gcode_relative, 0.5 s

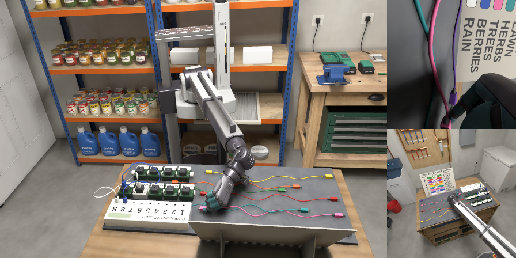R 912 -56 34, -7 -81 -58, 100 -9 1, 0, tips 16 40 121, 16 61 122, 6 33 76, -8 28 68, -16 30 59. Base. Camera 1762 -113 925, -84 4 -54, 9 99 -7

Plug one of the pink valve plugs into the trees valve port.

G91 G1 X-1.0 Y-23.3 Z96.9 A14.3 B-2.7 C-2.5 S0.0
M100 (middle) 0.0 -0.4 -3.4
M100 (ring) 0.2 0.5 -2.1
M100 (little) -0.8 1.0 -1.1
